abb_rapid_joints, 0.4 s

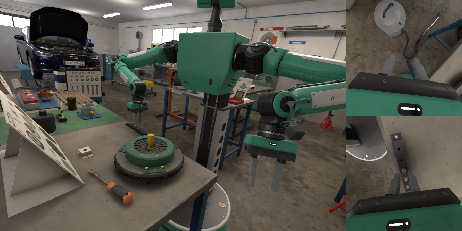R joints 55 64 -92 135 -126 77 -7, 339 -257 58, 1 0 -100, 99 -13 1, 22. L joints 50 80 -66 120 57 -72 -110, 499 455 153, 30 15 -94, 43 -90 -1, 46. Torso joints 731. Base. Camera 948 489 445, -74 -59 -33, -64 76 9
T_ROB_R: MoveAbsJ [54.6,64.0,-92.2,134.8,-126.0,77.3,-7.3], vmax, fine, tool0;
T_ROB_R: g_MoveTo 21.9;
T_ROB_L: MoveAbsJ [49.9,80.1,-66.1,120.2,57.2,-72.4,-110.2], vmax, fine, tool0;
T_ROB_L: g_MoveTo 46.0;
Set_torso [730.5];
Set_base [0.0,0.0,0.0];

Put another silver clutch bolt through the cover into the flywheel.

T_ROB_R: MoveAbsJ [52.6,63.2,-93.1,132.9,-128.4,75.6,-7.6], vmax, fine, tool0;
Set_base [-0.1,-0.2,0.0];
